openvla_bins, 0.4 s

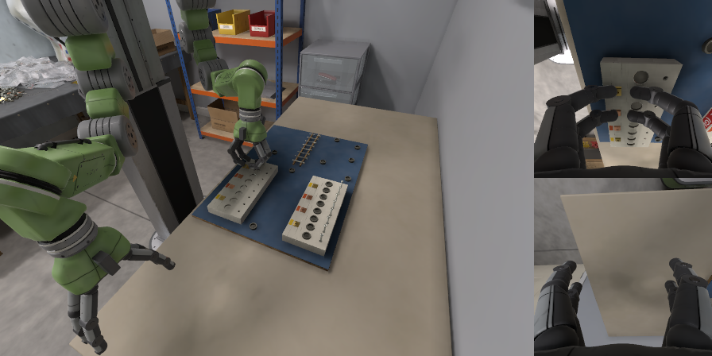R -235 205 424, 19 79 58, 45 -60 67, 126, tips 18 -74 147, 18 74 147, -18 74 147, -18 -74 147. L -54 -39 762, -4 85 53, 90 26 -35, 15, tips 18 16 130, 18 -15 131, -18 -14 130, -18 14 129. Base. Camera 516, -3 -75 -66

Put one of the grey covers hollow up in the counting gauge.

128 128 128 128 128 128 255 128 128 128 128 128 128 128 128 128 128 128 128 193 102 152 128 128 128 30 128 128 128 128 128 128 128 128 128 128 128 128 128 128 128
